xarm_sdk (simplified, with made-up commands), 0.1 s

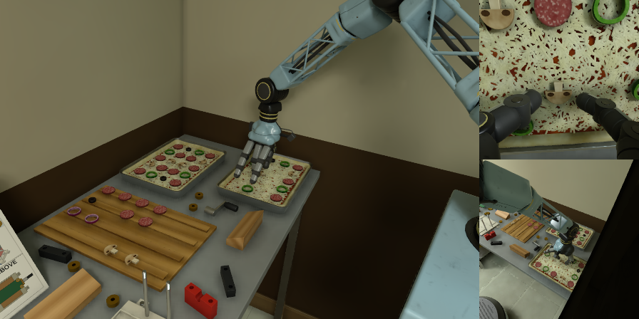R 735 -355 934, 0 3 -100, -11 99 3, 40, tips 0 -33 176, 30 119 161, 0 31 179, -30 120 161. Camera 175 573 1515, 51 -72 -46, -79 -61 8
arm.set_servo_cartesian([735.1, -354.9, 933.6, 178.4, -0.1, -173.4])
arm.set_gripper_position(225)
arm.move_thumb(0.0, -33.0, 175.8)
arm.move_index(30.3, 119.4, 161.4)
arm.move_middle(0.0, 30.6, 178.6)
arm.move_ring(-30.3, 119.6, 161.3)

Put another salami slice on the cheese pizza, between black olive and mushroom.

arm.set_servo_cartesian([739.3, -337.1, 957.2, 178.3, -0.1, -175.0])
arm.set_gripper_position(272)
arm.move_thumb(0.0, -37.0, 175.8)
arm.move_index(30.3, 123.8, 158.0)
arm.move_middle(0.0, 35.5, 177.6)
arm.move_ring(-30.3, 123.9, 157.9)
